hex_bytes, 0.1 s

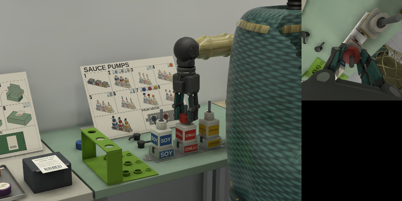R 118 524 1667, 0 100 0, 79 0 -62, 43. Camera 660, 0 27 96, 100 1 0

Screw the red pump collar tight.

800800800815806A70A6B
